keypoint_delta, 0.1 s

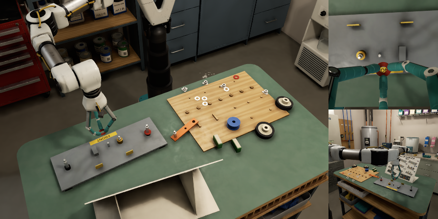R -266 952 786, 0 100 0, -100 0 7, 16, tips 0 -13 199, 14 8 199, -12 7 199. Base. Camera 1066, -2 73 68, 100 2 0

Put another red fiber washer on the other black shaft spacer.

R438501455484500500514499498t500507498i489494496m509494497
